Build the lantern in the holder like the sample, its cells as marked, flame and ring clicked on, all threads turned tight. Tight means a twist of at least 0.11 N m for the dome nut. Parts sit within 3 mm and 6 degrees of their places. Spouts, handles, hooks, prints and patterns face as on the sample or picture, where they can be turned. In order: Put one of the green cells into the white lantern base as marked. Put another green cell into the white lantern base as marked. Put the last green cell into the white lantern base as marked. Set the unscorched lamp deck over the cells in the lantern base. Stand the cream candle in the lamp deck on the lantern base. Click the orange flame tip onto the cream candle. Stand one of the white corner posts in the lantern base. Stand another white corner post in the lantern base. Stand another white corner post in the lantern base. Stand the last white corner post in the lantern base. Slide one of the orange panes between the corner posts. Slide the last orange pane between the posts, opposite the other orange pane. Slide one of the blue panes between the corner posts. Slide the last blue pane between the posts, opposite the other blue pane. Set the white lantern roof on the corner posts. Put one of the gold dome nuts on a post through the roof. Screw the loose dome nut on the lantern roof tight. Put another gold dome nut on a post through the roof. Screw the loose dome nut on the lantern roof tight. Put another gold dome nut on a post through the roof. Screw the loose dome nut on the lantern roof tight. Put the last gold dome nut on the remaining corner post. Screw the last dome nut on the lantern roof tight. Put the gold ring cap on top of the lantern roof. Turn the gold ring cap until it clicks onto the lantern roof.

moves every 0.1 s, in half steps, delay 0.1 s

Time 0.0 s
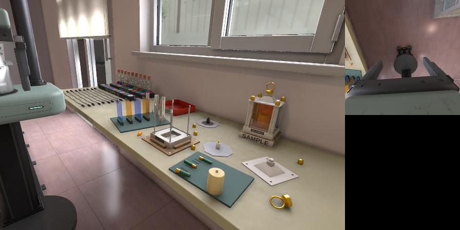C520 R422521326500600500427500432110e372411381

hold
B501500504
B504500514
B508500528
B511500542
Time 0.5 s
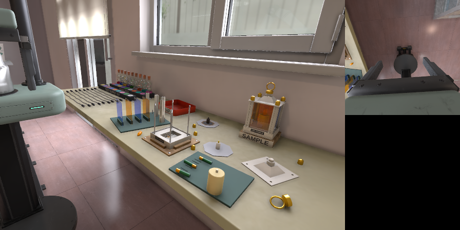C520 R425521327500600500429500430110e373411381

B514499553
B517498562
B519498568
B519497572
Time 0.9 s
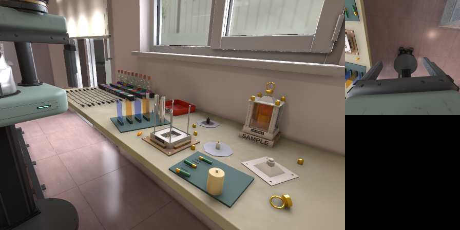C520 R444521340500600500444500417110e383411382

B519496573
B518495570
B516494565
B514494557
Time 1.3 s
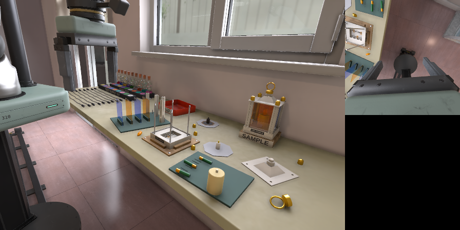C520 R460521354500600500461500408110e390411384

B511494547
B508496535
B505498521
hold
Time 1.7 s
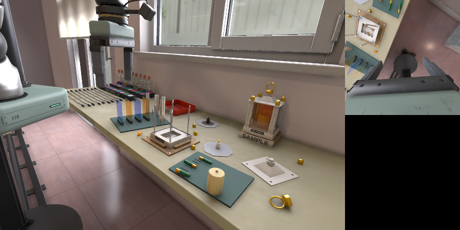C520 R468521365500600500474500404110e396411386

hold
hold
hold
R502500500
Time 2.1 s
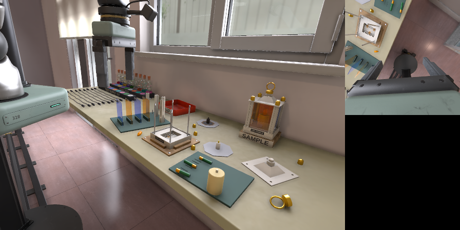C520 R468521366500600500474500403110e396411386

R518498501500504500500
R538500500500508500460
R563522501500514500460
R579546502500518500460
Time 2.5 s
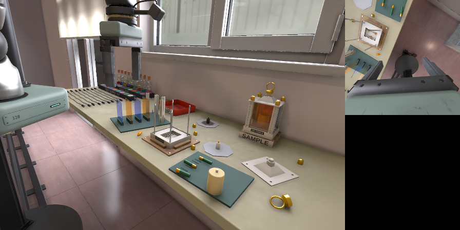C520 R476522366500600500468500405078e403414386

R587558501500518500460
R585558501500518500460
R585556501500520498486
R587556501500520498500
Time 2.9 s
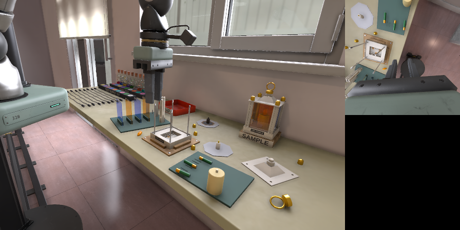C520 R495535366500600500455500411025e423425386

R587556501500518498500
R587558501500518500500
R587558501500520500500
R585558499500520498500
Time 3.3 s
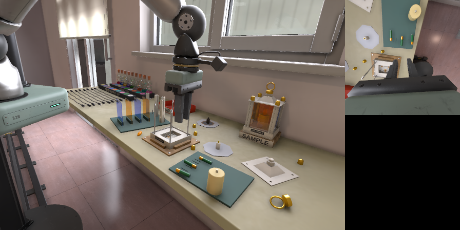C520 R514548367499600500442499418025e439442386

R577558501500516498500
R565560502500514498500
R538558500
R514548500
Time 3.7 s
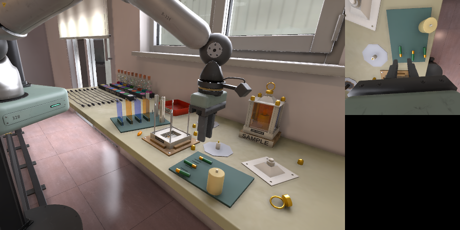C520 R527561367499600500434499425025e450459385

R502526500
R500508500
hold
R500500500
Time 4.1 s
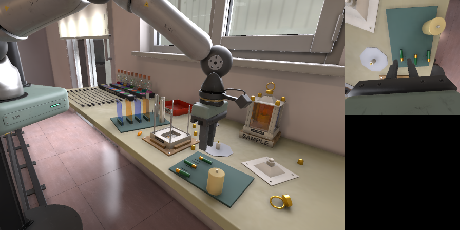C520 R528564367500600500434500425025e451461385

R500504500500502500500
R502518502
R505534503500502500500
R504542501
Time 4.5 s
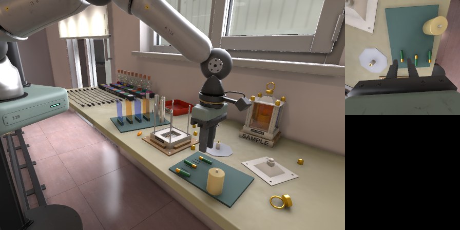C520 R528568367500600500433500425025e452464385

R502540500
R500530500
R500518500
R500510500
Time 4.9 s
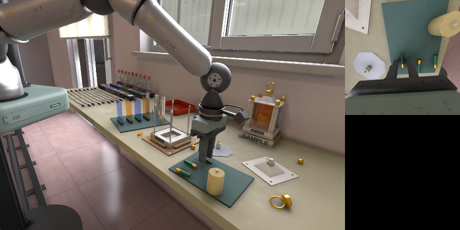C520 R528574367500600500433500426025e454468385

hold
hold
R500498500500500500475
hold
hold
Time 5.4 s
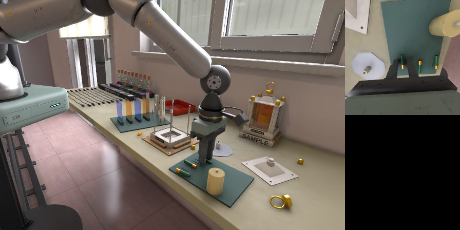C520 R528575367500600500433500426011e454468385

hold
hold
hold
R500482500
R500460500
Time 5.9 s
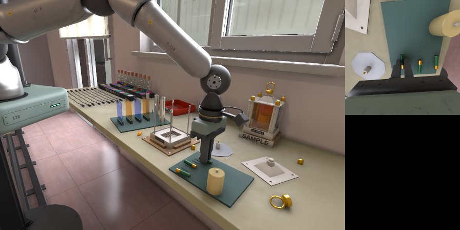C520 R528574367500600500433500426009e453467385

R500430500
R498412502500496500500
R493414507502482500500
R490430514502466498500
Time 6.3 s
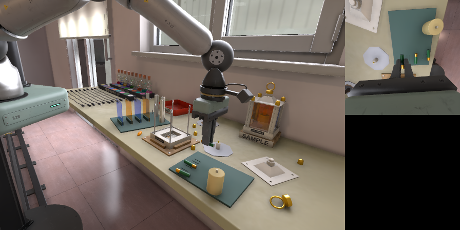C520 R528559368500600500436500424009e450460385

R487452520501448496500
R484468531503432495500
R481480533503422495500
R479484534501418494500
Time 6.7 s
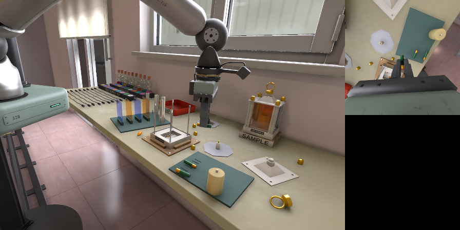C520 R524549374503600503482504402009e443448383

R479486536501416492500
R479486537501416492500
R479484536499416490500
R479484536498416488500
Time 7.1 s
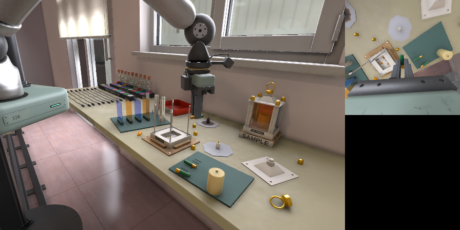C520 R520546381506600506537503407009e439442381

R479486536499416490500
R479486534499418490500
R479486534496418486500
R479484536496416486500
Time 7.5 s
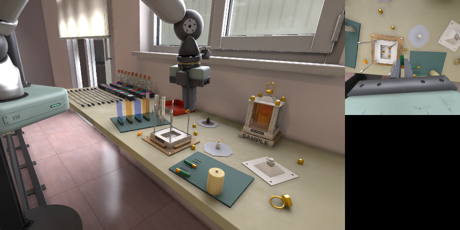C520 R515542388510599510585496448009e434437377

R479484536494416487500
R481486533494418485500e478482489
R481486535494420485500
R481490535494422485500
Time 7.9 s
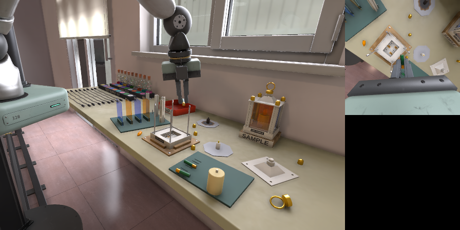C520 R510539397515598513597483517009e428432373

R482504527494432487500
R485516524494442487500
R489532520495454491500
R492546513497468492500
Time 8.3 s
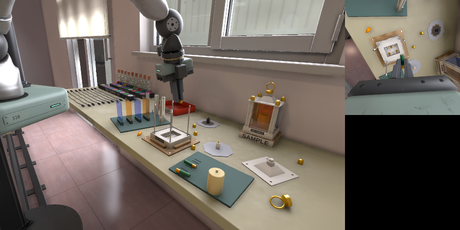C520 R507541402517597516580477556009e427431370

R495564509497482496500
R497576505498492498500
R498582502500496498500
R500576500
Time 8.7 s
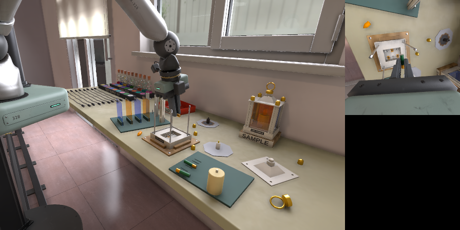C520 R506558404518597517571476566009e434440369

R500556500
R500536500
R500516498
hold
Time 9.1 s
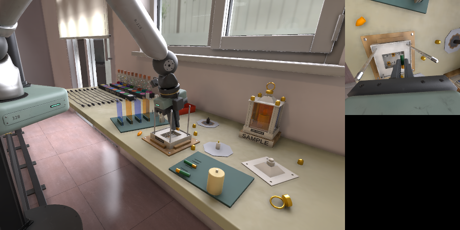C520 R506567404518597517571475566009e438444369

R500500500
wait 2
R500506500
R500514500
R500520500
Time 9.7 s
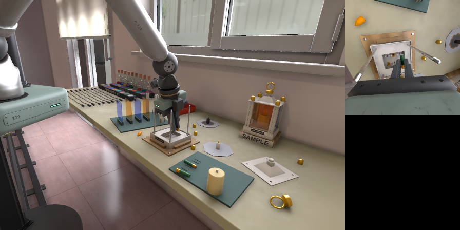C520 R506567404518597517571475566009e439445369

R500522500
R500518500
R500512500
hold
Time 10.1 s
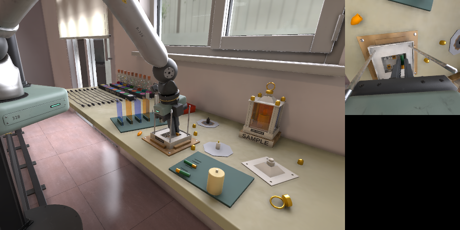C520 R506572404518597517571475566009e440447370

hold
R500502500498500500510
R500502500498500500505
hold
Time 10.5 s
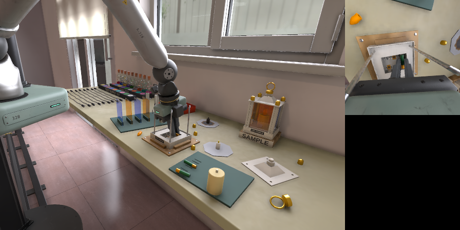C520 R506572404518597516571476566019e441448370

R500500500499500504500
R500498500495500507500
R500494500490500512500
R500490500484500517500
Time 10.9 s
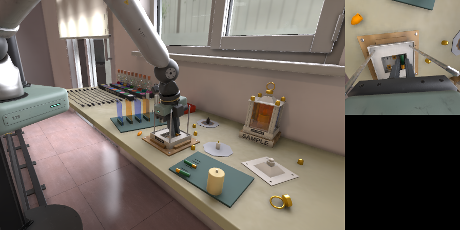C520 R506572404514598513572480567014e442448373

R500490500484500517500
R498490500486500516500
R498494500490500512500
R500496500493500507500
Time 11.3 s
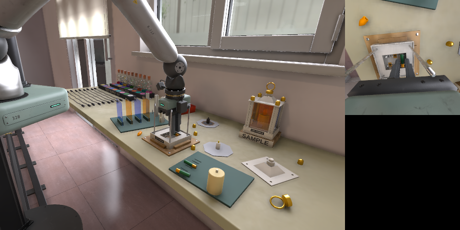C520 R506570404503600504573495568014e443449378

hold
hold
hold
R500500502500500500487
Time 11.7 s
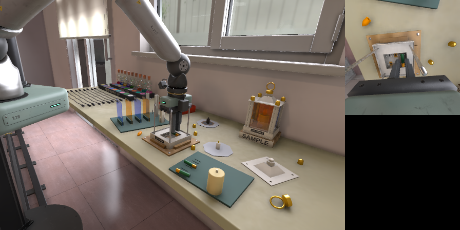C520 R506569404500600500573500568014e444449379

hold
R500500500
hold
R500504500
R500510500
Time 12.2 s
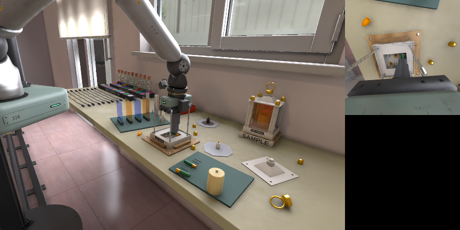C520 R506570404500600500573500568000e444450379

R500512500
R500512500
R500516500
R500520500
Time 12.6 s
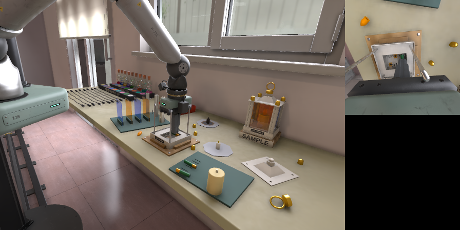C520 R506571404500600500573499568000e445451380

R498520500
R500520500
R500522500
R498524500
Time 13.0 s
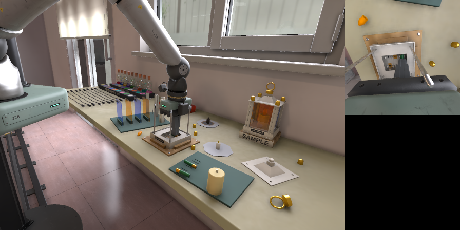C520 R506572404501600500573499568000e445451380

hold
hold
R496508499
R496486499
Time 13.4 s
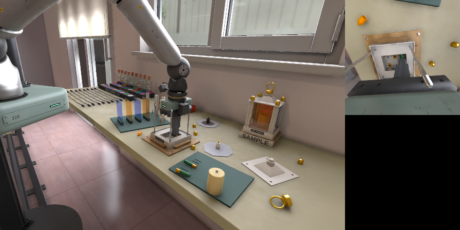C520 R506572404501600500573499568000e445451380

R498448500
R500412502
R500398500
R499398496
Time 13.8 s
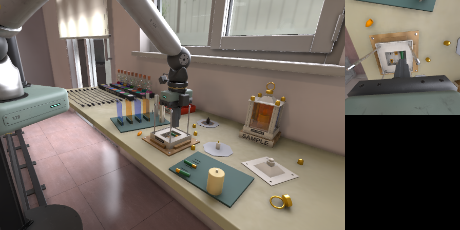C520 R506559404500600500573500568000e439442379

R502408490
R505424479500498500525
R512454456
R517482435500498502500
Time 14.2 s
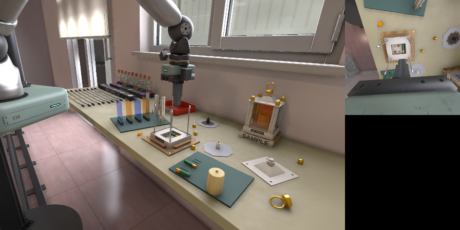C520 R507542402501600500573499568006e433436377

R522506416500496502500
R524518405500496500500
R526522401498496500500
R524526403498496500500
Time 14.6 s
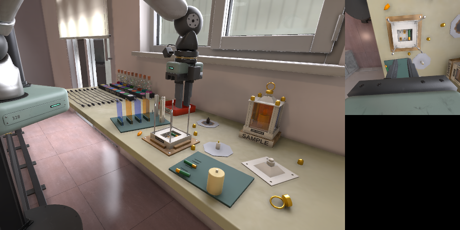C520 R512542381500600500571500570025e434440366

R521532414
R518540429500498498500
R513552452
R508564471500498500500
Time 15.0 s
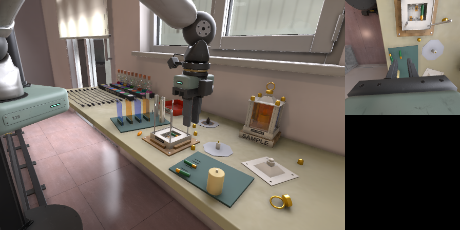C520 R516550364500600500570500572025e438448359

R504572487
R502572498
R500554502
R500534500
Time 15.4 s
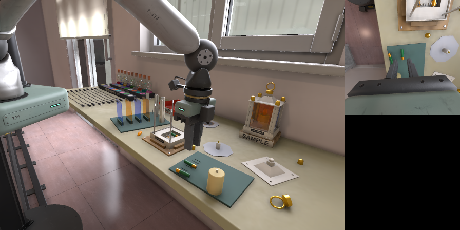C520 R517563361500600500569500572025e441455357

hold
R500504500
hold
hold
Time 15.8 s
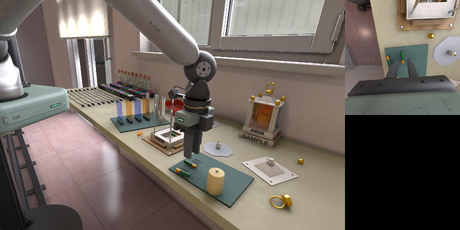C520 R517568361500600500569500572025e443458357

R500518498
R500534498
R500536500
R502526500
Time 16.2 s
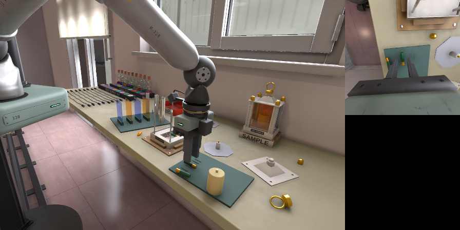C520 R517572361500600500569500572025e444460357

R500514500
hold
hold
R502500500500500500475
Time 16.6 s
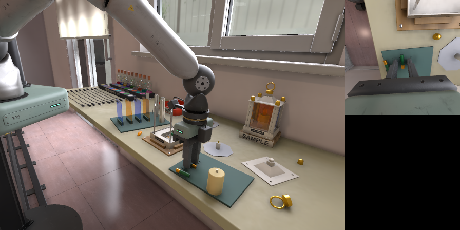C520 R517575361500600500569500572025e445462357

hold
R500500500
hold
hold
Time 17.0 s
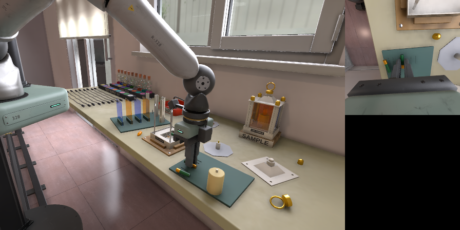C520 R517575361500600500569500572009e445462357

hold
R500484500e495486507
R500462500
R500432500
R500412500
